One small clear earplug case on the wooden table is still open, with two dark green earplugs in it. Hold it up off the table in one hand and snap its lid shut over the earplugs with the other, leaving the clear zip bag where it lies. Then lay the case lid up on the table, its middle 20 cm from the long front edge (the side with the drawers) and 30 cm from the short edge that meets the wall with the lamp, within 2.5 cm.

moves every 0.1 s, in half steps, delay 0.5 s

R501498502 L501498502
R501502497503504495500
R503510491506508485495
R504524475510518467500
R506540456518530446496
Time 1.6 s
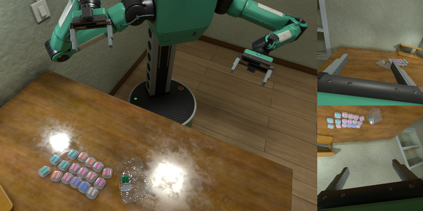C551 R449609399514550414599487509110e390658460 L590628393448506415415502553110e686638503

R511552444524538433500
R512558439527542430496
R513560439528544432500
R516562440529546434496
R518564439530548437500
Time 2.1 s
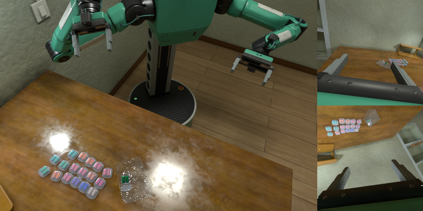C551 R450613395515552416595470498101e390659460 L590628393448506415415502552110e686638503

R520566439530548439496
R524570437531550441500
R525572437534550444495
R527572436535552446500e522504459
R530574437534554451496e538520449
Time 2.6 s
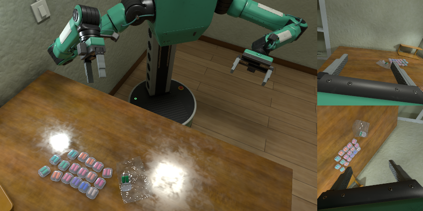C551 R453630378518563424552428453093e392663459 L590628393448506415415502552110e686638503

R534578436536556455500e553534443
R536578436535558459495e567544440
R536578437534558463500e577550439
R539578439534560468495e586550440
R541580440531562473500e591544443
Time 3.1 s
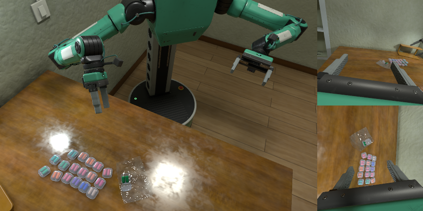C551 R459649361520574436485438423080e395662452 L590628393448506415415502552110e686638503

R543578439530562477495e594538446
R544578441527562480500e590528447
R544578441525564486500e576508450
R535562453518554492500e560498459
R522538470511536496500e539494472
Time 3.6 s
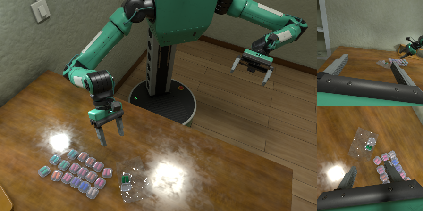C551 R468671343518586452429477434070e413673437 L590628393448506415415502552110e686638503

R510518486504518499500e518494484 L499498504
R503504495500508500500e506494492
hold
hold
R501498502
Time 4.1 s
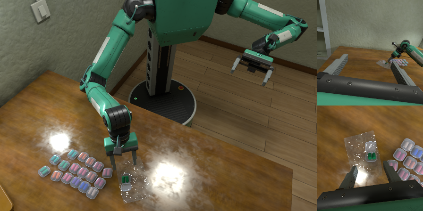C551 R478691329508593465403500477065e433678424 L590628392448506415415502552110e686638503

hold
hold
R499496504
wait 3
R498512494500502500496
R498528488500504500500
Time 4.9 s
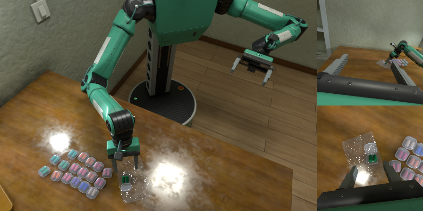C551 R479692327506594465402500482065e435677422 L590628393448506415415502552110e686638503

R498546482500504500496
R498550482500504500500
R498540488500504500496
R500522494
R501506497498500501497
hold
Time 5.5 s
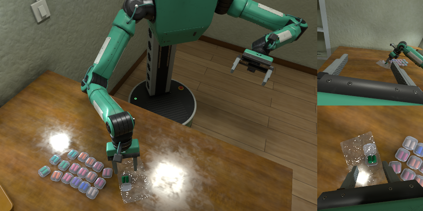C551 R479695326506594465401500484061e435678422 L590627393448506415415502552110e686638503

R501496502500500500500
R499498503500500500496
hold
R499498503500500500496
hold
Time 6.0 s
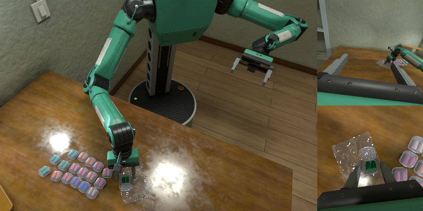C551 R478704323505594465401500486050e437680423 L590628393448506415415502552110e686638503

R501496502500500500496
hold
R501498502500500500496
hold
hold
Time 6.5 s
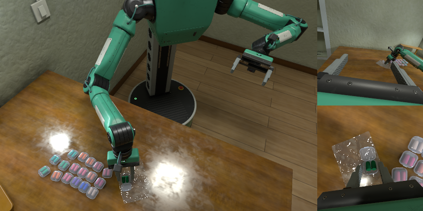C551 R478704323505594465401500486042e437680423 L590628393448506415415502552110e686638503

hold
hold
R501484502 L492502503503502501500
R499470504 L482508502506502504494
R501456516497492497500 L462520500512504511500
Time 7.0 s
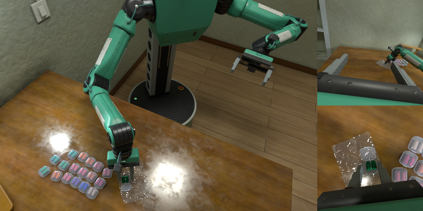C551 R478704323505594465401500486037e437680422 L590628393448506415415502552110e686638503

R504452532496484493500e480500511 L443532500520508516488
R506464551495476491500e469512527 L430536500523510520500
R508482563494468489500e459516541 L429536500526510521495
R509492571494464487500e451518550 L429538500526510521500
R509492571493464485500 L429538500526510521495
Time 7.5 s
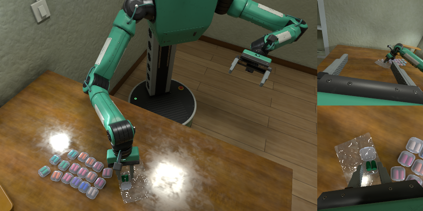C551 R478700323505594465401500485037e437679422 L587629393447508416415499553104e686638502

R508492569491466486500 L429538500526510521500
R507492567492466488500 L430536500524510522494
R506492561494464487500 L430536500523510520500
R504492556494464487500 L430536500525512519495
R500492551493464485500e476508542 L430536500526512521500
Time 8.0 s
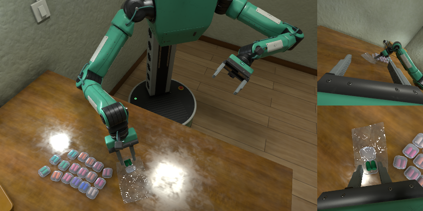C551 R480694338523590463409507460037e427681431 L569639392437515424423471557088e679643490

R497494549493464485500e480510540 L431536502526510521495
R497492547492464488500e482506533 L431538502526510521500
R496490546492466488500 L431536502523510520495
R495490542492466488500 L430534500523510520500e453524465
R492488539492464488500 L430534500526510521494e453518465
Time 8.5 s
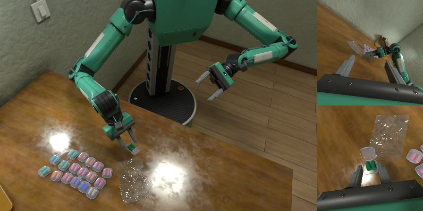C551 R482692353544584468427512433037e415683444 L550649391427519435437445555077e669650479

R490488535494464487500 L432534499526510521500e454506463
R490488535494464487500 L433532501523510520495e455492460
R491488537492466488500 L433534501523510520500e454478456
R489486537492466488500 L431534502526510521495e451454449
R489484535492464488500 L432534499526508521500e446426440
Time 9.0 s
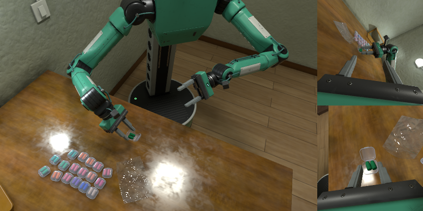C551 R481691365562575479454513412037e410684454 L531659390417518446455422544061e658656469

R487484532494464487500 L434534499525508519494e435418437
R485480532494464487500 L434532499525510519500e424430443
R485480532492466488500 L433532501525510519495e417458454
R485480532492466488500 L435532500525510519500e416478462
R487482532492466488500e492486490 L439530501523508520500e419496472
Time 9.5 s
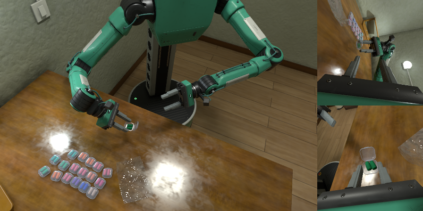C551 R478688374574567496486510402037e408685458 L512669390410512458475407527051e645653458

R491486524495474491500e485476492 L456520500517506513500e439504482
R495490516498484494500e484476495 L473510502509504508500e463504491
R499494509
L499500503
hold
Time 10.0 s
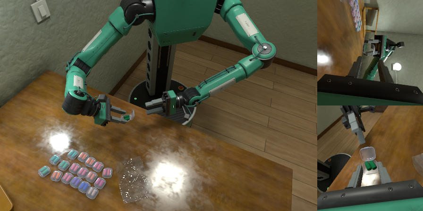C551 R474683382579558517519503402037e407684457 L494678389405503469495400506040e626639445

hold
hold
hold
L501496504
L502496506
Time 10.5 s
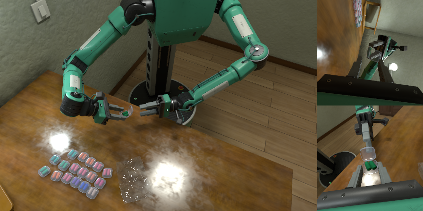C551 R473682384580556524529500404037e404680456 L489680389404500472500400500040e618640443

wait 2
L501496502
hold
L494496500
L478494497502500499500
L461494492
L451494487
L447496486
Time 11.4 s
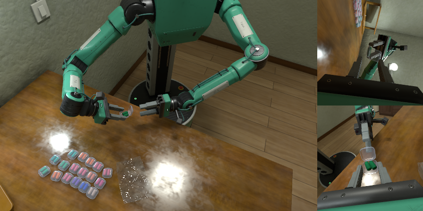C551 R473682384580556524528500404037e404680456 L489680389404500471500400500040e618640443

L447496486e438494491
L454498488e441492492
L463496491e454496496
L477498495e470502499
Le485502499
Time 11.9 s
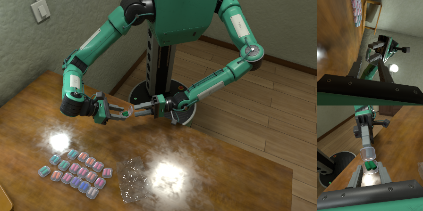C551 R473682384580556524528500404037e404680456 L482680387404501472500400499040e611641441

hold
hold
L501496504500500500496
L501498504
hold
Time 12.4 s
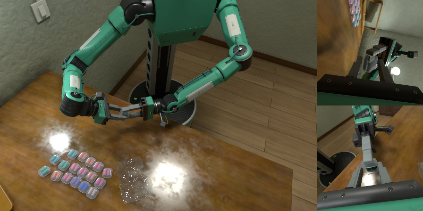C551 R473682384580556524528500404037e405680456 L471679384404501472500400499040e599640440

hold
R501496502498500501510
R501496502498500501504
hold
hold
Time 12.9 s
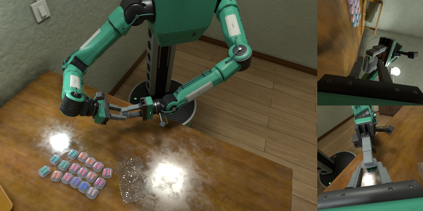C551 R473682384579556524528500404037e404681456 L470679384404501472500400499036e599640440

L501500502500500500496
L501504502
L501504504500500500496
L501502504
L501500504500500500496
R501498504500500500496
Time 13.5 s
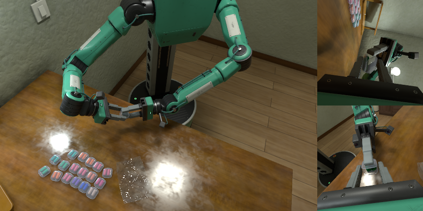C551 R473682384579556523528500404041e404681456 L470680384404501472500400499036e599640440

hold
R501498502500500500496 L501498502
R501498502
hold
hold
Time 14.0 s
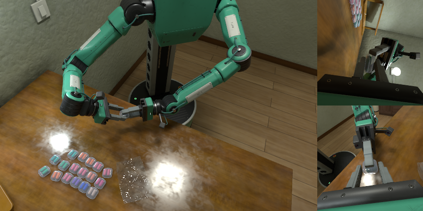C551 R473682384579556523528500404041e404681456 L470681384404501472499400499024e598641440

L501496504500500500476
hold
hold
hold
hold
hold
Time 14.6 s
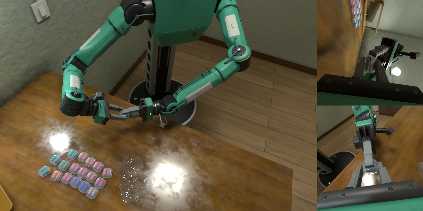C551 R472682384579556524528500404038e404681456 L470681384404501472499400499024e598641440

hold
L501500502497500499529
hold
hold
hold
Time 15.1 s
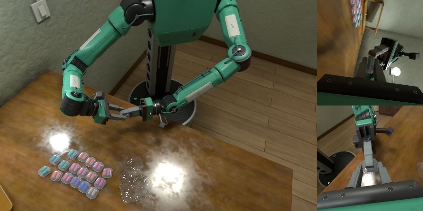C551 R473682384579556523529500404038e404681456 L470681384404501472500400498016e598641440

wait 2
R497498503500502500500 L510496505500500500505
R489500506500508500500 L527496510
R478504509500518500500 L547496520
R461508515500528500500 L563494532
R449510517500536500500 L552490550e570510513
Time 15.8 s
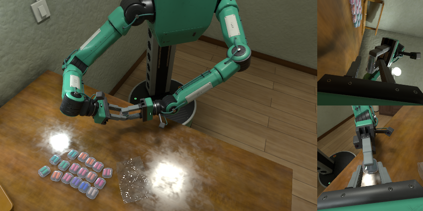C551 R472682384579556524528500404038e404681456 L470681384404501472499400499045e598641440

R445510518500538500500 L517482570e554530518
R442512517500538500500 L490480577e534552520
R442512517500540500500 L485484562
R442512517500540500500 L491488537
R442512517500538500500 L496494518
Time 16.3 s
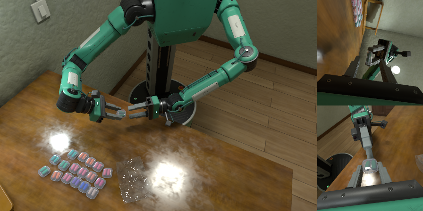C551 R467683385582556514516500401038e402682464 L479681387404501472499400499050e609642441

R442510515500538500500
R442510515500540500500
R441512518500540500500 L501496502
R441512518500538500500e528520560
R441510518501538502500e529520556
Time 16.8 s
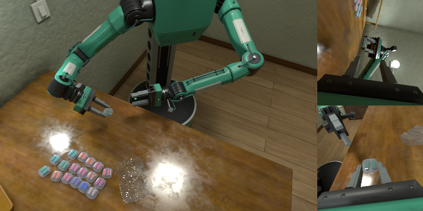C551 R452687389582556484480500402038e401688486 L480677401404502471499400499050e619654447

R441512518501540502500
R439512518500540500500
R439510518500540500500
R437512519500538500500
R437512519500538500500
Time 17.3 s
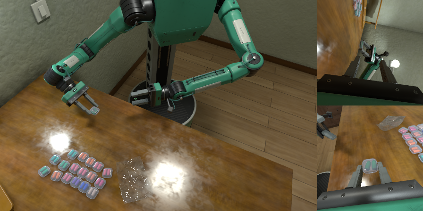C551 R436690393571555456447500415038e407693504 L479677402404501471499400499050e619654447

R437512521500540500500
R437510521500540500500
R441514519498536501500
R449522517498532501500
R465532514500524500500
